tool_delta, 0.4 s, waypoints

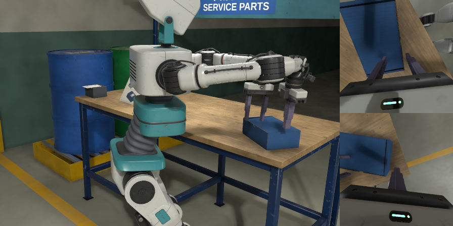R 483 417 1358, -3 99 10, 25 11 -96, 0. L 402 448 1567, -8 100 -2, -97 -8 -23, 68. Base. Camera 542, 0 26 96, 100 -1 0

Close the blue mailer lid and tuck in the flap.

R500500500500500500503 L492490466500500500460
